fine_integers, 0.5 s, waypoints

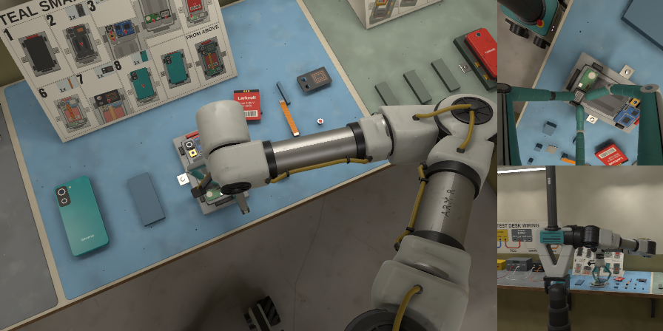R 432 -174 6, 1 0 -100, 100 -2 1, 21, tips 0 -17 168, 15 8 167, -14 8 168. Base. Camera 115 -80 993, 33 -14 -93, -42 -91 -1
43210,-17420,587,22378,21990,146,2076,0,-1662,16760,1510,833,16738,-1428,824,16772,0,0,0

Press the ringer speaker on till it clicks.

42726,-17320,563,22428,22030,-27,377,0,-703,16758,768,456,16735,-513,279,16771,16,-8,2
